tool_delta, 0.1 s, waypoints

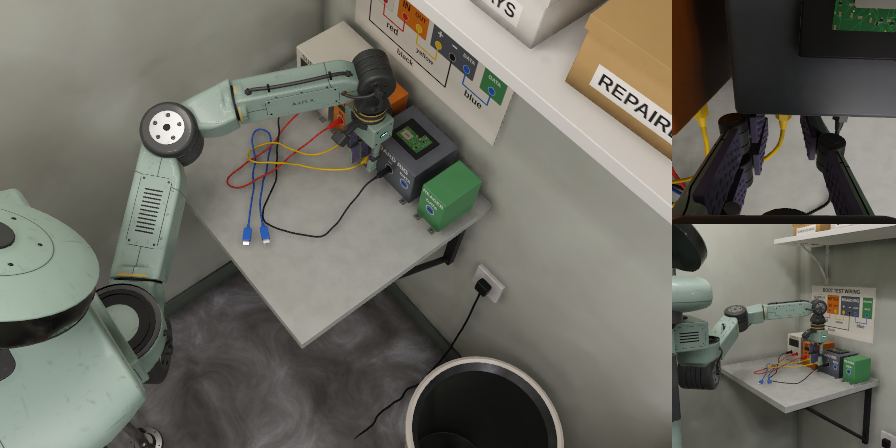R 92 1137 823, 1 100 0, 64 0 -77, 27. Base. Camera 1196, 2 86 50, 100 -3 0

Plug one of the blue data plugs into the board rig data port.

R501500499500500500502 B500500500
